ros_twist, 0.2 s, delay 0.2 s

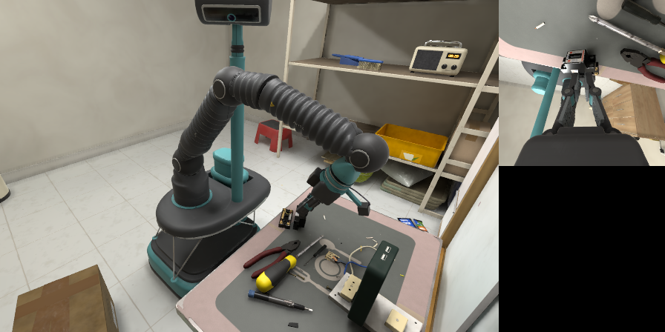R 78 527 65, -3 -48 -88, 97 21 -14, 8. Camera 564 737 477, -67 -55 -49, -65 76 3

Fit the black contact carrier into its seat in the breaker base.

twist: {linear: {x: 0.011, y: -0.009, z: -0.001}, angular: {x: 0.00, y: 0.03, z: 0.18}}
gripper: {position: 0.000}
